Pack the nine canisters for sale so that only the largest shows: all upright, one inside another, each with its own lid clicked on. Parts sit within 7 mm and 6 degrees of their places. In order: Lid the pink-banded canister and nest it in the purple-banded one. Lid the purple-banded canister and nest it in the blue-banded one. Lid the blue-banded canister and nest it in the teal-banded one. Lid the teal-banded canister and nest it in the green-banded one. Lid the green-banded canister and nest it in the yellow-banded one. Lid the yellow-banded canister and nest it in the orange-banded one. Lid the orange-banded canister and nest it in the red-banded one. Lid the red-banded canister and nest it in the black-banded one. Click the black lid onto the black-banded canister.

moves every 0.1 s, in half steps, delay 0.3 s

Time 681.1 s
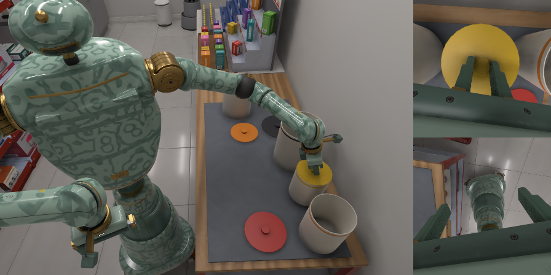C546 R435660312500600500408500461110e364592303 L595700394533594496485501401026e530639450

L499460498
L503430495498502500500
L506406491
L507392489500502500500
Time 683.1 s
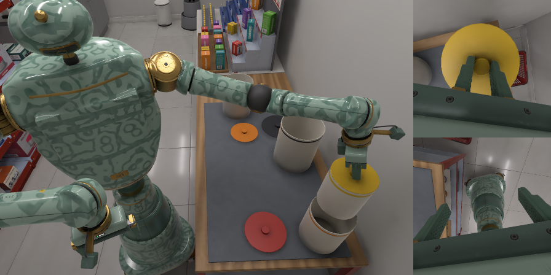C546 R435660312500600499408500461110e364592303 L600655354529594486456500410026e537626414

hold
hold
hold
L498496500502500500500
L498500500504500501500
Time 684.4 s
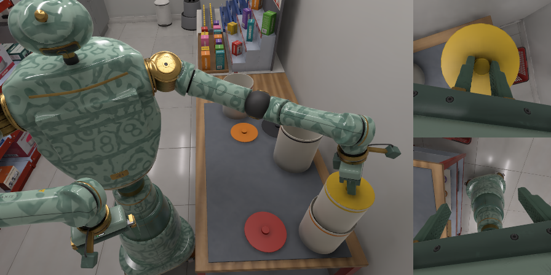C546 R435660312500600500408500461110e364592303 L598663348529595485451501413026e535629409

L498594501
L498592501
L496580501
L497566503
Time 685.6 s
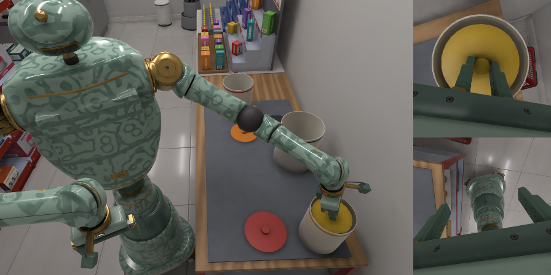C546 R435660312500600500408500461110e364592303 L597703349528595485451501413026e530642407

L498496501
L498500500
hold
L500500500500500500510
L500498502498500500506
L497494503
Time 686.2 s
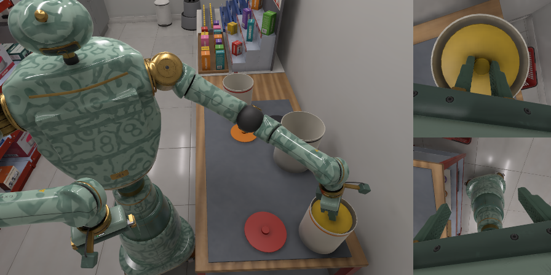C546 R435660312500600500408500461110e364592303 L597703349529595485451501413026e530642407

L498468508500498500500
L496438516500496500512
L492430545500492500500
L484438578500488500500
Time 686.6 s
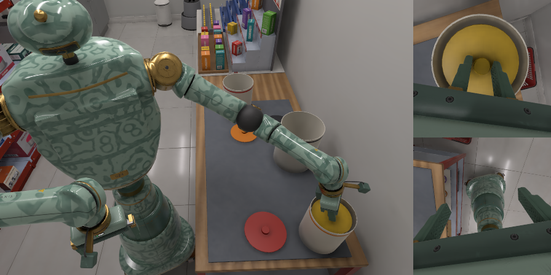C546 R435660312500600500408500461110e364592303 L597702349529595484451500413032e530642408

L478456602500484500500
L475472609501482502500
L474482601501484502500
L478486585501486502500e508420596
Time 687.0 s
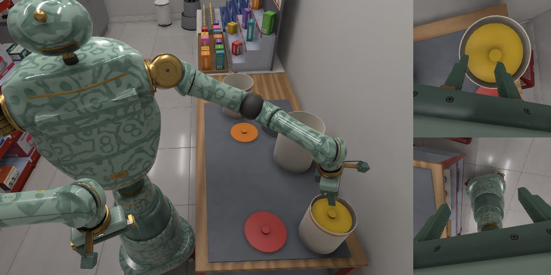C546 R435660312500600500408500461110e364592303 L595689360531594486458500409044e533640421

L478488575501488502500
L481490557501490502500
L483494537500494502500e499446533
L487496528500496502500
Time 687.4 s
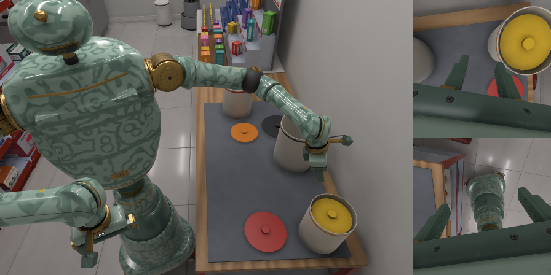C546 R435660312500600500408500461110e364592303 L591684380532594490468500405044e535629445

L487496536500494502500
L487490548500492500500
L480488569500488500500
L470484592502484500500
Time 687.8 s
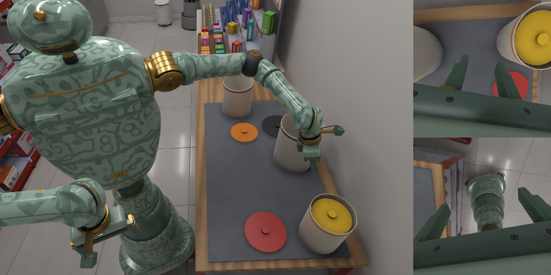C546 R434660312500600500408500461110e363592303 L588683388532594491473500404044e535618454

L465484607502480500500
L462484610502480500500
L458488609502480500500
L457494607502480500500
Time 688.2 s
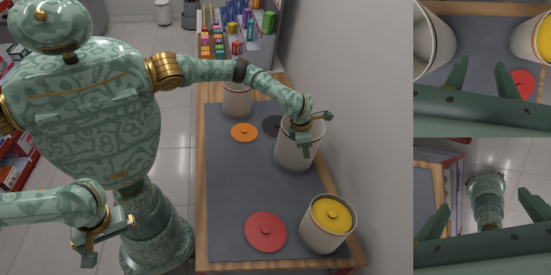C546 R435660312500600500408500461110e364592303 L584680405533594494483500402044e526632465

L455502605502480500500
L453508606502480500500
L454524600500482500500
L456548592500484500500
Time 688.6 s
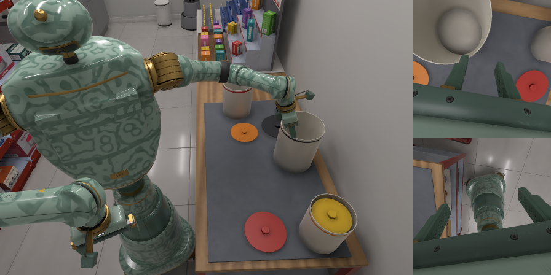C546 R435660312500600500408500461110e364592303 L575677428534594499497500400044e511640478

L458568583501484502500
L460578575501486502500
L461580571500486500500
L461582571500486500500
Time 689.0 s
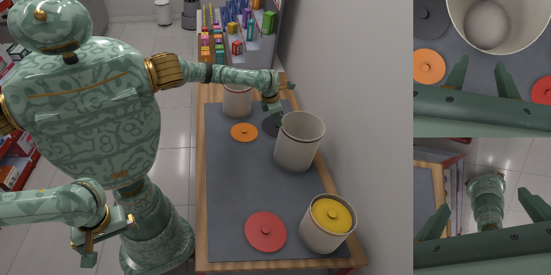C546 R434660312500600500408500461110e364592303 L566684449534594504510500400044e493646487

L459582569500488500500e425538487
L459582569500488500500
L459580569500486498500
L459580569502486499500
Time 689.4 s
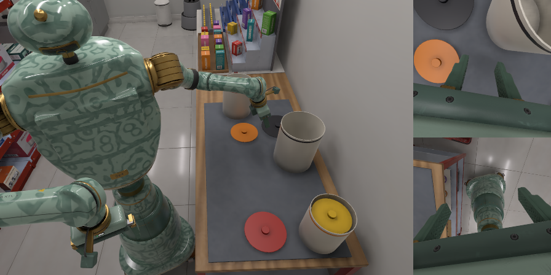C546 R434660312500600500408500461110e364592303 L557701464533594507520501402044e475654487

L457582568500486500500
L456580568500486500500
L459572560500488500500
L466562550500490498500
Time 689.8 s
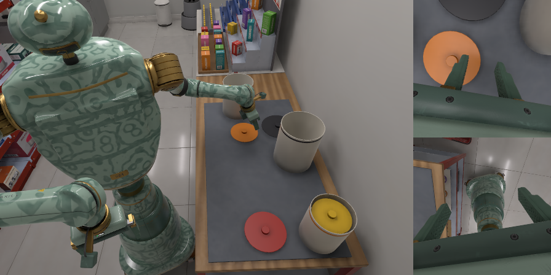C546 R434660312500600500408500461110e364592303 L549718479532594511529501404044e462660484

L478540534
L491516514
L497502503
hold
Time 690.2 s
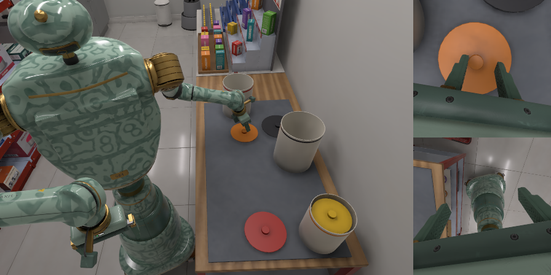C546 R434660312500600500408500461110e363592303 L540732491532594513537501407044e455662481

hold
hold
L502500500
hold
L502500499
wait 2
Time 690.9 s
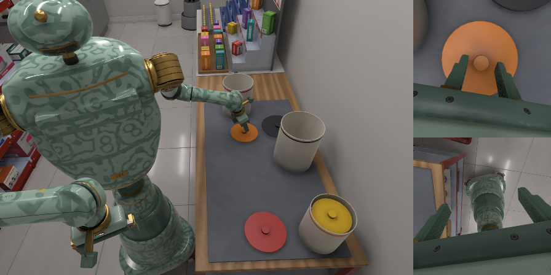C546 R434660312500600499408500461110e364592303 L540733492532594514537501407044e454662481

L500502502
L500514502
L500528500500498502500
L500530500
